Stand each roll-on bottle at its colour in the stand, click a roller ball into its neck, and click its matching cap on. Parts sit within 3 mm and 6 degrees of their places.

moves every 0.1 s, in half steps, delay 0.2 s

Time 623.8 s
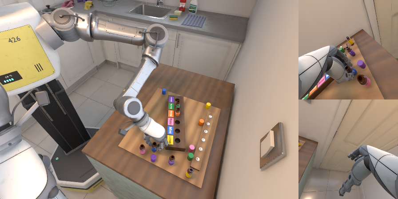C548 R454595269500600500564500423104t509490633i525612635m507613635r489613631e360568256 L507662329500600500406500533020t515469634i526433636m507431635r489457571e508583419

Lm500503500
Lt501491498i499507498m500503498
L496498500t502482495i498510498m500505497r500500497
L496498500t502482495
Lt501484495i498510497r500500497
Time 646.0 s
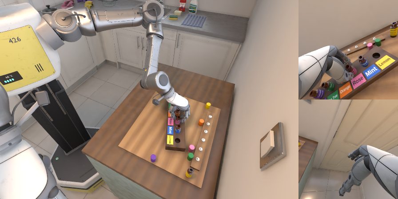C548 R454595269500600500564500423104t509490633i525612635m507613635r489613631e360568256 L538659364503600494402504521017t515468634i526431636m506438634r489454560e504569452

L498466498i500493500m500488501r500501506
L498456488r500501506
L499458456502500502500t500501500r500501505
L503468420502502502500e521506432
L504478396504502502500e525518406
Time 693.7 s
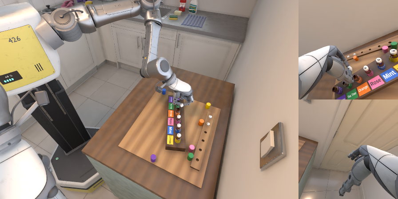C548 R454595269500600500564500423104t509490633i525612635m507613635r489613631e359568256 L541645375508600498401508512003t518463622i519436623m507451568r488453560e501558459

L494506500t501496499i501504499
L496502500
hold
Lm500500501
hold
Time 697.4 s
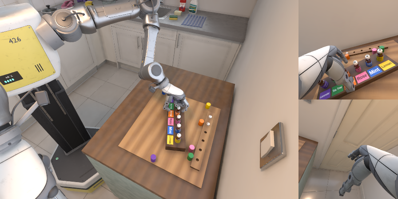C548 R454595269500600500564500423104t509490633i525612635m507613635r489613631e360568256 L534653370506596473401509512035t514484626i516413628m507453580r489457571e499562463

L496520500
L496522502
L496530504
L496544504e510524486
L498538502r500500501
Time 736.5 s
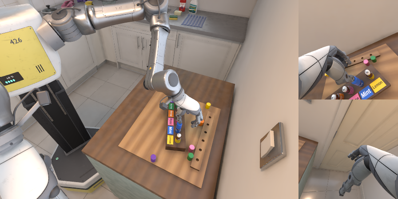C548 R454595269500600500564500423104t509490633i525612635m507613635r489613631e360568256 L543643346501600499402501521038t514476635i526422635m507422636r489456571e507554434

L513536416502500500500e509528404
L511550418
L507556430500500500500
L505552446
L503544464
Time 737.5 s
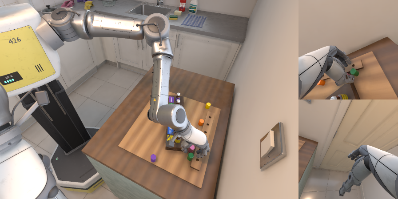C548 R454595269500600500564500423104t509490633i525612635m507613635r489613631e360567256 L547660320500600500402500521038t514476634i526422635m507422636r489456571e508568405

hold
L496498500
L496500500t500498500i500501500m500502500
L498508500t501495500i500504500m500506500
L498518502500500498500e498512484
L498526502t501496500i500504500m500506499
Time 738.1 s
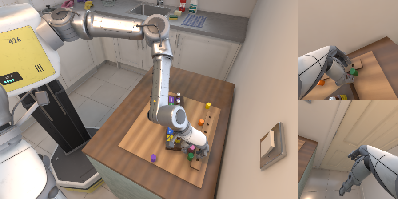C548 R454595269500600500564500423104t509490633i525612635m507613635r489613631e360568256 L547661320500600500402500521034t514474634i526423635m507424636r489456571e508569405

L496524500t501496500i500504500m500506499
L496520502i500504500m500505500
L496510500t501496500i500504500m500504500
Li500504500m500504500
Lt501496500i500504500m500505500
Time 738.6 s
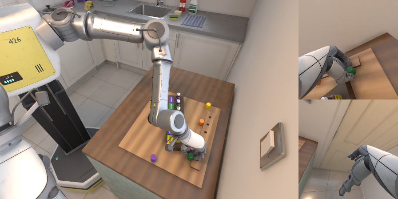C548 R454595269500600500564500423104t509490633i525612635m507613635r489613631e360568256 L547667320500600500402500521022t515469634i526429635m507433635r489456571e508572403

L498498502t500501500i500504500m500499500
Lt500499500i499500500m500501500
Lt501492498i499502499m500503498r500500499
Lt501487497i499504499m500506498r500500497
Lt501490497i500504499m500504498
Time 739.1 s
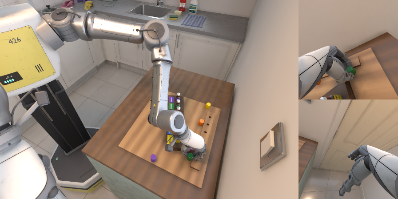C548 R454595269500600500564500423104t509490633i525612635m507613635r489613631e360568256 L547667320500600500402500521019t515468634i525432635m507435635r489456571e508572403

Lt501490497i500505498m499505498r500500497
L496492500t500490497i499505498r500500497
L496482502t500491497r500500497
L496452510t500491498r500500497
L494424524500498500500t500491498r500499497
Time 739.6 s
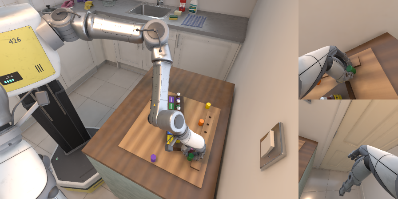C548 R454595269500600500564500423104t509490633i525612635m507613635r489613631e360568256 L547666320500600500402500521016t516466634i526432635m506436635r489456566e508572403

L491412548t500490498i499506499r500499497e505440546
L489420570500496500500t500488496i499507498r500499497
L489432586t500487496m500505498r500499498
L487446594502496500500t500486496i499508498m500506498
L487458600t500487496r500498499
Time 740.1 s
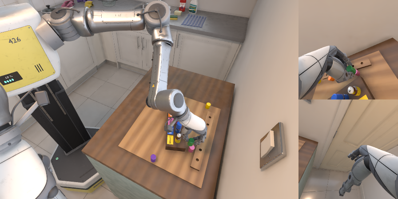C548 R454595269500600500564500423104t509490633i525612635m507613635r489613631e360567256 L546648331501600499402501519015t516465634i525432635m506436635r489455561e509560415

L488466604500496500500t500487496
L486474608500496500500t500487496i499508497e479472590
L486480608t500487496e475474584
L486486608502496502500t500487496
L486492608t500487496
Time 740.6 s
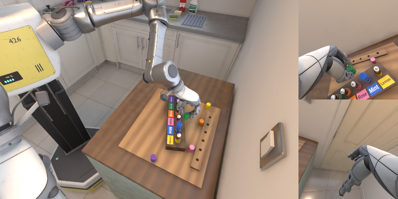C548 R454595269500600500564500423104t509490633i525612635m507613635r489613631e359568256 L543639358502600499401502516015t516465634i526432635m506437635r489453560e505551441

L488500602500496500500t500487496
L489506590500496500500t499489497i499507498m500504498
L489512570t499491498i499505499m500503499
L493514548500498500500t499491498
L494512524500498500500t499491498
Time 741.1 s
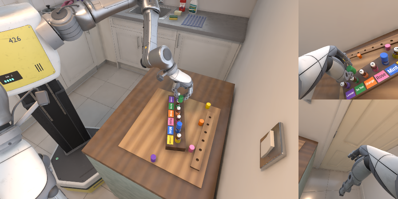C548 R454595269500600500564500423104t509490633i525612635m507613635r489613631e359568256 L541639384502600499401502513015t516466634i526432635m506437635r489453560e496547464

L496508508t499491497i499506498
Lt499491497
Lt499491497
L496498502t499491497
Lt499491497
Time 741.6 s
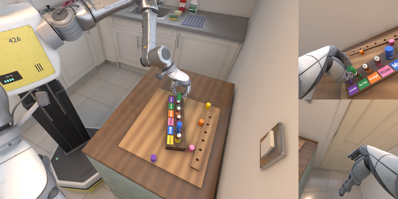C548 R454595269500600500564500423104t509490633i525612635m507613635r489613631e359568256 L540642388502600499401502512015t516466634i526432635m506436635r489453560e494547468

Lt499491497
L500504502500500498500t498491498
L502512504t498491498
L500518504t498491498
L498520502t498490497
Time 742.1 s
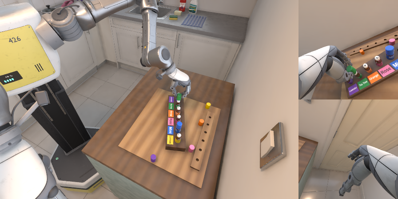C548 R454595269500600500564500423104t509490633i525612635m507613635r489613631e359568256 L541643389502600500401502512016t516466634i526433635m506436635r489453560e494547468

L496522500t498490497
L496524500t498491497
L496518500t498491497
L498512500t498491497
L498506500t498491498
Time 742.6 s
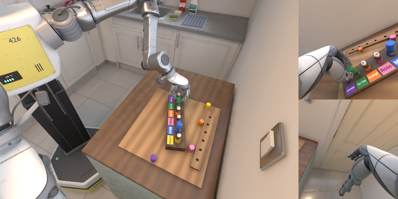C548 R454595269500600500564500423104t509490633i525612635m507613635r489613631e359568256 L541649389502600500401502512015t516466634i526432635m506436635r489453560e496549466

Lt498491498
Lt498491498
Lt498491498
Lt498493498i499504499m500502499
L496496502t499498500i500501500m500501500
Lt500501500i500499500m500499500
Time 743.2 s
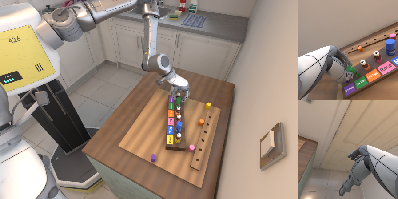C548 R454595269500600500564500423104t509490633i525612635m507613635r489613631e359568256 L541650389502600499401502512015t516466634i526433635m506437635r489453560e496550465

hold
L498496500t500501500i500499500m500499500
L498488500500500498500i500499500m500499500
L498480500t500503500i500497500m500497500
L504476498t499506500i500493500m500491500r500501503
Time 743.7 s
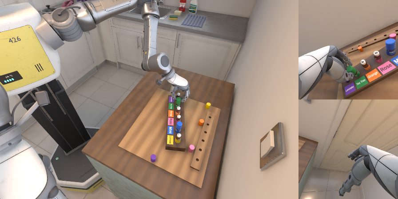C548 R454595269500600500564500423104t509490633i525612635m507613635r489613631e359568256 L541650389502600499401502512019t515468634i526431635m506435635r489453560e496550465

L514474496t499508500i500492500m500488500r500503506
L522480494t499505500r500503507
L526488494500500498500r500502507
L522496494
L512504496r500500503
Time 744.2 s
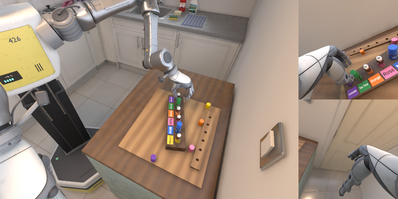C548 R454595269500600500564500423104t509490633i525612635m507613635r489613631e359568256 L544645389503600499401503512036t514476634i526423635m506423635r489456566e495549466

L504514500e510504482
L498522504r500500501
L498532508
L500538508t500501500
L502538508
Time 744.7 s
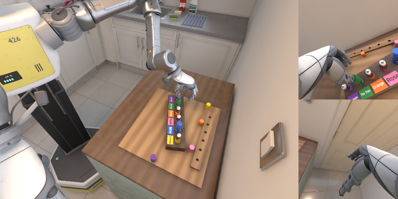C548 R454595269500600500564500423104t509490633i525612635m507613635r489613631e359568256 L547646387504600499401504512037t514475634i526422635m506422635r489456571e497549464

Lt499503501
Lt499504502
Lt499505503
L502532508t499505503
L498516506t499506503
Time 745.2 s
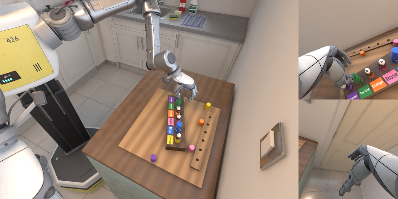C548 R453595269500600500564500423104t509490633i525612635m507613635r489613631e360568256 L547646388502600499401502513035t515474632i526422635m506422635r489457571e497549463

L496500504500500498500
L498494502t499505502
L498488500
L506482490
L520480474t500499499
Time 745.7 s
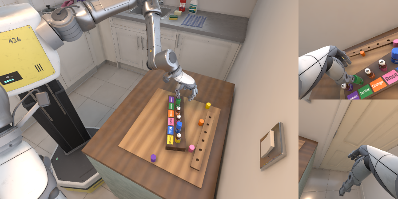C548 R455596269500600500564500423104t509490633i525612635m507613635r489613631e360568256 L547646387501600498401501513039t514477635i526422635m506422635r489457571e496549464

L541494453502500500500t501497499
L559512439
L565528433t500498499e539528415
L563538437500498500500e535532413
L551544447e529534418
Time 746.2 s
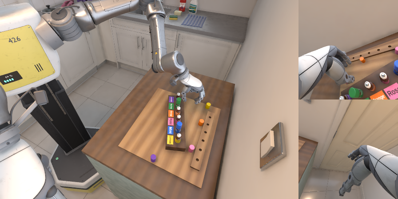C548 R454595269500600500564500423104t509490633i525612635m507613635r489613631e359568256 L556644379501600499401501513039t514477635i526422635m506422635r489457571e501551456

L537546459e523542430
L524540476500500498500
L512534488
L504524498
L500512500
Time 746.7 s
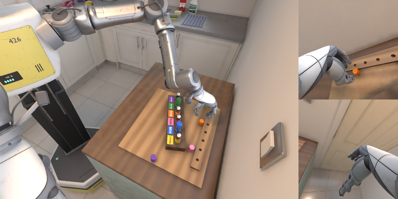C548 R454595269500600500564500423104t509490633i525612635m507613635r489613631e359567256 L569656366500600500401500512038t514476634i526422635m506422635r489457571e507559438

hold
L496498500500500500500
hold
hold
L496510498t500499500i500501500m500502500
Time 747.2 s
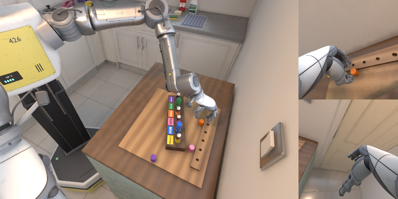C548 R454595269500600500564500423104t509490633i525612635m507613635r489613631e359568256 L570660366501600500401501512038t514476634i526422635m506422635r489457571e507561437

L498522498t501496500i500504500m500505500
L498528498
L498528500t501496500i500504500m500505500
L496522500t501496500i500504500m500505500
L496512500500500500500i500504500m500505500
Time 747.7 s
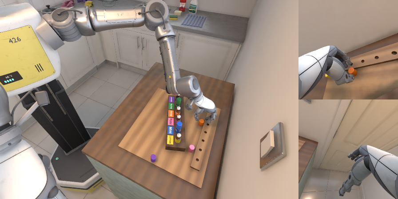C548 R454595269500600500564500423104t509490633i525612635m507613635r489613631e359568256 L570664365500600500401500512031t515473634i526425635m506426635r489457571e508564435

Lt501496500i500504500m500505500
L498498502t501496500i500504500m500505500
Li500504500m500505500
Lt500501500i499504500m501500500
Li499505500
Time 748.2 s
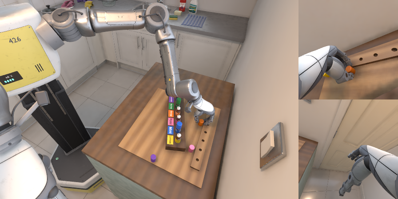C548 R454595269500600500564500423104t509490633i525612635m507613635r489613631e359568256 L570668365500600500401500512020t515468634i526431635m506433636r489457571e508567434

Li500505500
Lt501493498i500501499m500505498
L496496500t501487497i499502499m499507498r500500497
L496492500t501490498i499500499m499504499
L494482502t501491498i499503499m499504498r500500497
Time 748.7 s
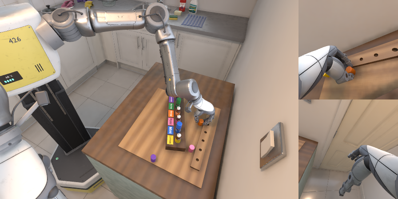C548 R454595269500600500564500423104t509490633i525612635m507613635r489613631e359568256 L570668365500600500401500512018t515470634i526436636m507434635r489457571e508567434

L480462506t501490498i499505499m500506498r500500497e498474506
L462444513t500490497i499506498m500507497r500500497
L444432519t500489497r500500497
L430428523t501487497i499506498m500507497r500499497
L422432525500500500500t501485496m500508497r500499497
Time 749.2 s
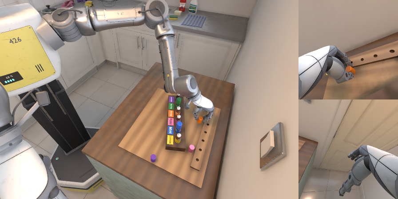C548 R454595269500600500564500423104t509490633i525612635m507613635r489613631e359568256 L566661366500600500401500512016t516467634i525434635m507435636r489456566e507561438

L420438525t501485496i499506498r500499497
L422446525502500500500t501485496
L428456523t500485496i499507498r500499498
L442476519t500485496
L458492515500502500500t500485496r499498499
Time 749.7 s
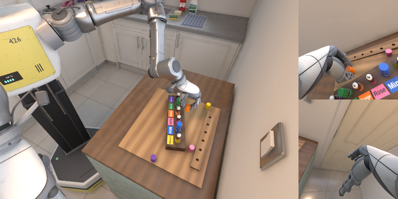C548 R454595269500600500564500423104t509490633i525612635m507613635r489613631e359568256 L546643373502600500401502512016t516467634i525435635m507435636r489455561e501550455

L476502508t500485495
L488504504t500485495
L496502500t500485495
Lt500486496m499509496
Lt500486496
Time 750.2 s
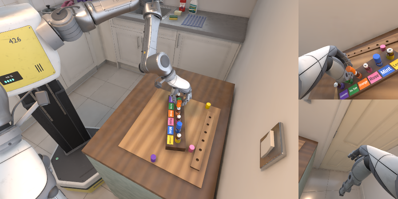C548 R454595269500600500564500423104t509490633i525612635m507613635r489613631e360568256 L539642376502600500401502513016t516467634i525435635m507435636r488453560e499550458

Lt500486496
L496498500t500486496
L498502500502500500500t500486496
L502508500504500500500t499486496
L502516500t499486496e510504480
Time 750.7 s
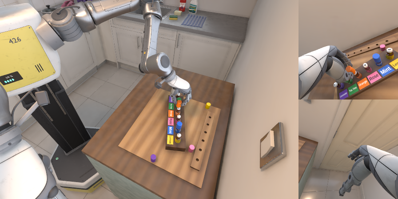C548 R454595269500600500564500423104t509490633i525612635m507613635r489613631e359568256 L539642376502600500401502513015t516467634i525435635m506435635r488453560e499550458

L498522500t499486496
L496524500t499486496
L496524502t499486496
L496518500t499486496
L496514500t499486496
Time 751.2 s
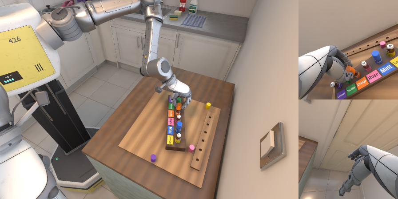C548 R454595269500600500564500423104t509490633i525612635m507613635r489613631e359568256 L539648376502600502401502513016t516467634i525435635m506435635r488453560e501551455

Lt499486496
Lt499486496
Lt499486496
Lt498486496
Lt499489497i499505498m500506497
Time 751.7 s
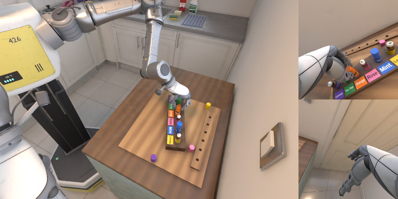C548 R454595269500600500564500423104t509490633i525612635m507613635r489613631e359568256 L539651376502600502401502513016t516467634i525435635m506435635r488453560e502553454

Lt500496499i500502499m500502499
L496496500t500501500i500499500m500499500
hold
L496494500i500499500m500499500
L496486500t500501500i500499500m500499500
L498478500t500503500i500497500m500497500
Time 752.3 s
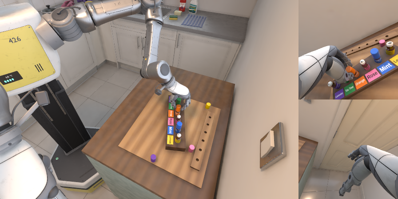C548 R454595269500600500564500423104t509490633i525612635m507613635r489613631e359568256 L539651376502600502401502513019t515469634i526434635m507434636r488453560e502553454

L506474500498500498500t499507500i500492500m500491500r500501503
L514474498t499508500i500490500m500489500r501503507
L522478498498498498500t499505500m500492500r501503507
L526486496498500498500t500501500m500497500r500502507
L522496496
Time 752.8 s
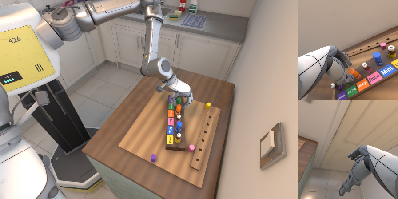C548 R454595269500600500564500423104t509490633i525612635m507613635r489613631e359568256 L541646375503600501401502513033t514475634i526426635m507425636r489455563e501551455

L512506498r500500503
L504516502
L498522504
L496530508
L500538508
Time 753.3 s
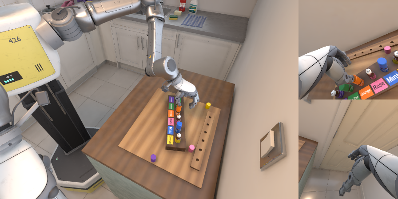C548 R454595269500600500564500423104t509490633i525612635m507613635r489613631e359567256 L546646374503600500401503513038t514476634i526422635m507422636r489457571e501551455

L502536508t500502501
L502536508t499504502
hold
Lt499505502
L502532508t499506502
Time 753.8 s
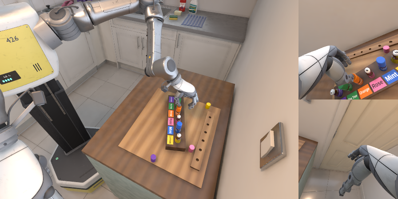C548 R453595269500600500564500423104t509490633i525612635m507613635r489613631e360568256 L545646374502600499401502513035t515473633i526422635m507422636r489456571e502552454

L498516506500498498500
L496498502t499506502e500494496
L496490500500500498500t499506502
L498486502
L512480512
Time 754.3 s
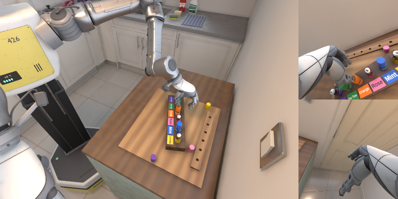C548 R454596269500600500564500423104t509490633i525612635m507613635r489613631e360568256 L545646374500600499401500512038t514477634i526422635m507422636r489456571e501551454

L532478522t501497499
L560490531t501496499
L581504539t501496499
L589514543500498500500
L589520545
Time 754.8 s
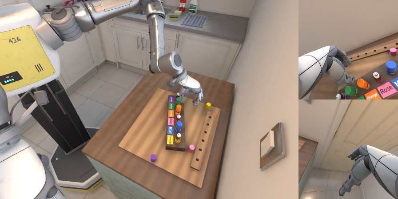C548 R454595269500600500564500423104t509490633i525612635m507613635r489613631e359568256 L553643378501600499401501512040t514478635i526422635m507422636r489456571e500550457

L585526543500500500500e514516474
L579532541
L571536535
L558542531
L538540521
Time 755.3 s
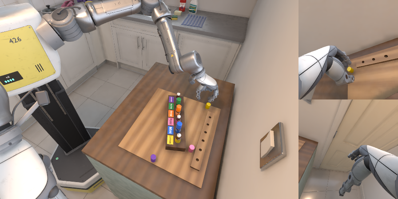C548 R454595269500600500564500423104t509490633i525612635m507613635r489613631e359568256 L576650389500600499401500512038t514476634i526422635m507422636r489456571e502553453

L520534512502498498500
L506522504
L500510502
hold
L496498500
